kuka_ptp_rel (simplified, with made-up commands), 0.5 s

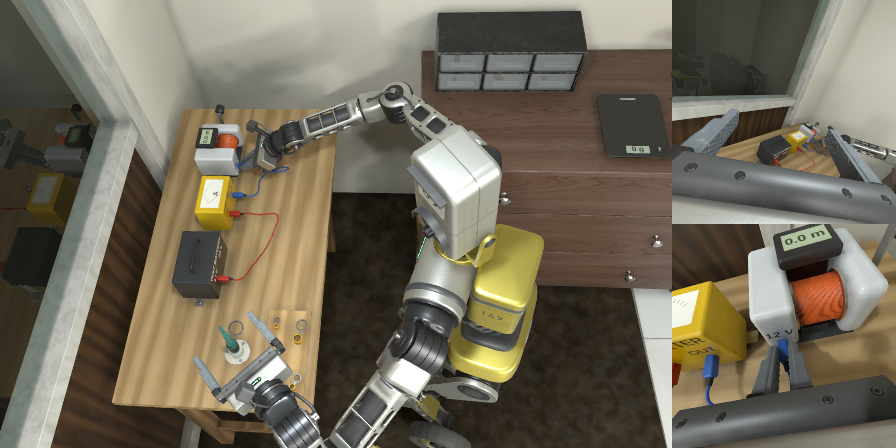R joints 82 35 -99 66 -112 29 28, 699 -201 56, 72 23 -66, 31 -95 0, 13. L joints 33 56 46 120 -85 88 7, 360 377 453, 87 -48 -7, -47 -88 10, 110. Torso joints 351. Base. Camera -36 609 1503, 25 -43 -87, -92 -37 -8

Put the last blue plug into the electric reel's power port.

R: PTP_REL {A1 -0.14, A2 -0.29, A3 0.03, A4 -0.54, A5 0.11, A6 -0.17, A7 -0.23}
R: GRIP(29.7)
L: PTP_REL {A1 -0.02, A2 -0.02, A3 -0.13, A4 -0.03, A5 -0.07, A6 -0.08, A7 -0.05}
SET_base({forward -0.3, left 0.0, turn_left -0.04})
